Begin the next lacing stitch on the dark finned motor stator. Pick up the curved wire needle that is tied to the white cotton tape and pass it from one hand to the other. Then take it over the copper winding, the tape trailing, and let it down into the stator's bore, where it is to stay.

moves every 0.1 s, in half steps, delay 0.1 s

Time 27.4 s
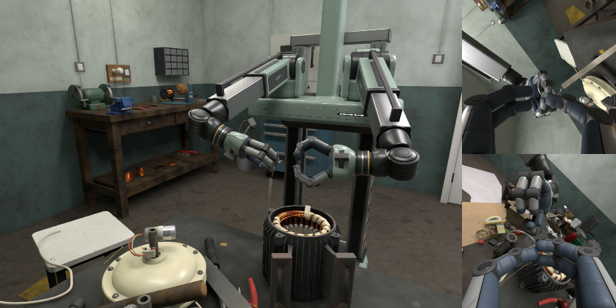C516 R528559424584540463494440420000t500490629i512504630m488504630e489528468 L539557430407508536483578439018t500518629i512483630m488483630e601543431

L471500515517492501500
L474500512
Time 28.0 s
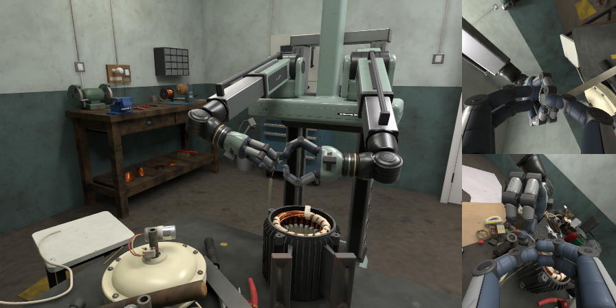C516 R527559424584540463494440420000t500490629i512504630m488504630e489528468 L532558433405502532485585449018t500518629i512483630m488483630e597546436

hold
hold
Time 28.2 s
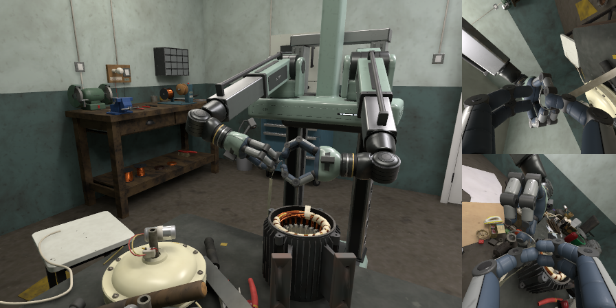C516 R527559424584540463494440420000t500490629i512504630m488504630e489528468 L531558433405502532485585449018t500518629i512483630m488483630e596546436

Lt500495500i500505500m500505500
hold
Lt500495500i500505500m500505500
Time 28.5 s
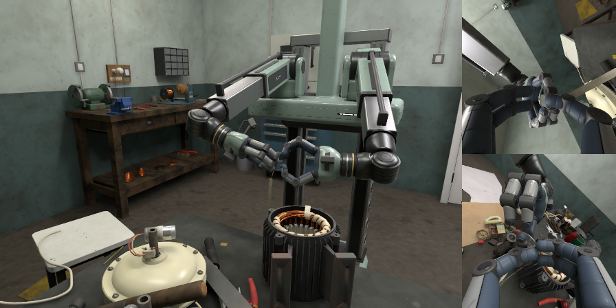C516 R527559424584540463494440420000t500490629i512504630m488504630e489528468 L531558433405502532485585449014t500516629i512485631m488485631e596546436

Lt500496500i500505500m500505500
Li500505500m500505500
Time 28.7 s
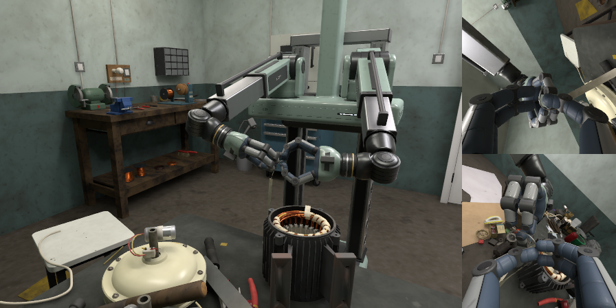C516 R527559424584540463494440420000t500490629i512504630m488504630e489528468 L531558433405502532485585449008t500513629i512488631m488488631e596546436

Lt500497500i500505500m500505500
Lt500496500i500505500m500505500
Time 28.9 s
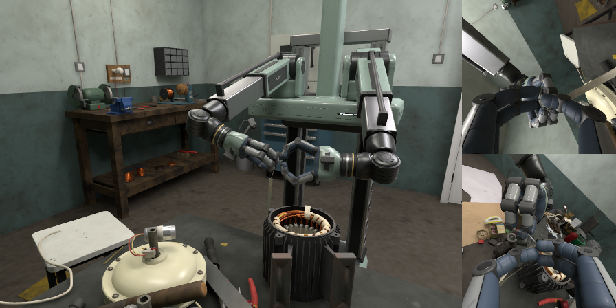C516 R527559424584540463494440420000t500490629i512504630m488504630e489528468 L531558433405502532485585449003t500511630i512491631m488491631e596546436

Lt500496500i500504500m500504500
Lt500496500i500503500m500503500
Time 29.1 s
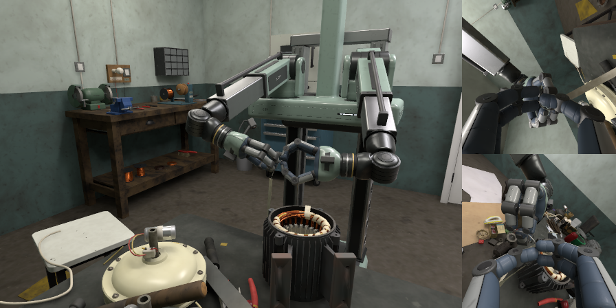C516 R527559424584540463494440420000t500490629i512504630m488504630e489528468 L531558433405502532485585449000t500509630i512494631m488494631e596546436

Lt500499499i500501499m500501499
Lt500498498i500503498m500502498
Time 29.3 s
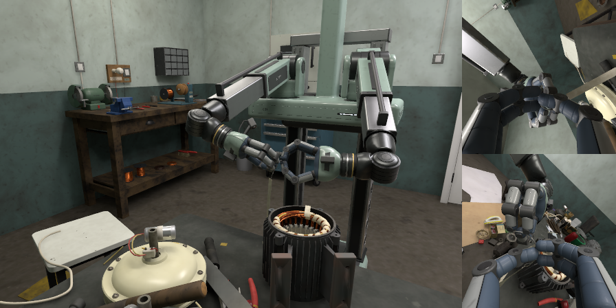C516 R527559424584540463494440420000t500490629i512504630m488504630e489528468 L531558433405502532485585449000t500508630i512494631m488495631e596546436

hold
Lm500503499
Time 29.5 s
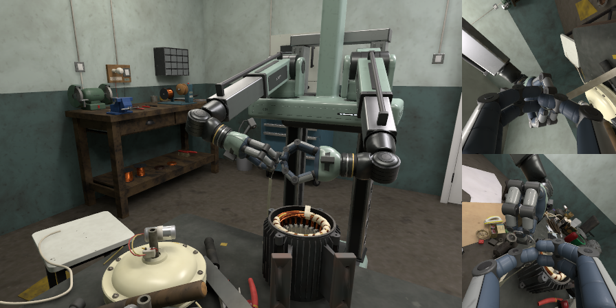C516 R527559424584540463494440420000t500490629i512504630m488504630e489528468 L531558433405502532485585449000t500507629i512495631m488495630e596546436

hold
Ri500499500m500499500
Rt500501499 Lm500502499
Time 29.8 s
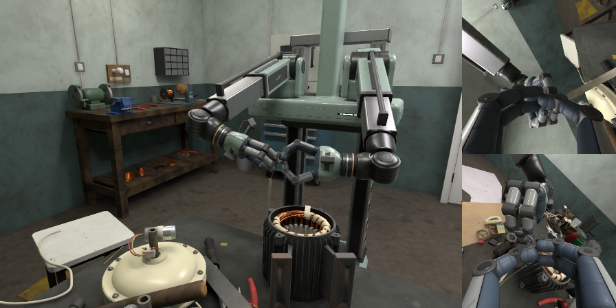C516 R527559424584540463494440420000t500490629i512504630m488504630e489528468 L531558433405502532485585449000t500507629i512495630m488495630e596546436

Rt500499500i500501500m500501500
Rt500496500i500503500m500503500
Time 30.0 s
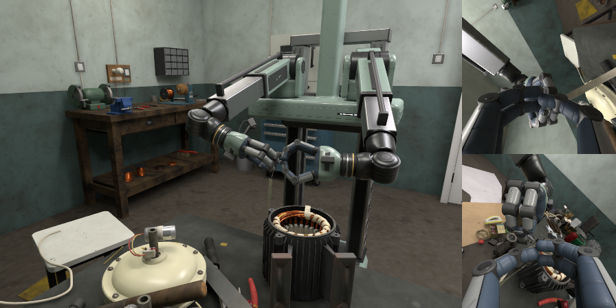C516 R527559424584540463494440420000t500490629i512504630m488504630e489528468 L531558433405502532485585449000t500507629i512495630m488496630e596546436

Rt500494500i500506500m500506500
Rt500492500i500512500m500512500
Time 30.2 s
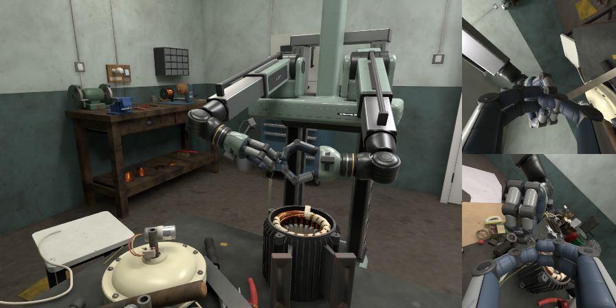C516 R527559424584540463494440420000t500489629i512504630m488504630e489528468 L531558433405502532485585449000t500507629i512495630m488496630e596546436

Rt500495500
hold
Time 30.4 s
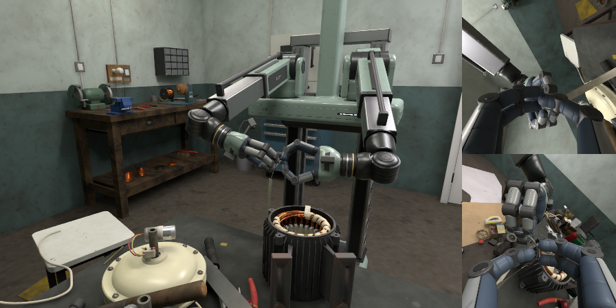C516 R527559424584540463494440420007t500485629i512509630m488509630e489528468 L531558433405502532485585449000t500507629i512495630m488496630e596546436

Ri500504501m500504501
hold
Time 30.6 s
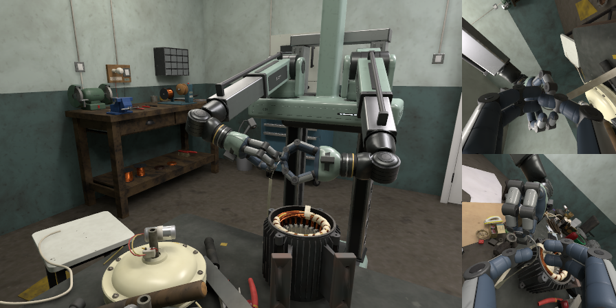C516 R527559424584540463494440420016t500482629i512515630m488515630e489528468 L531558433405502532485585449000t500507629i512495630m488496630e596546436

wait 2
R497496501
R485490508
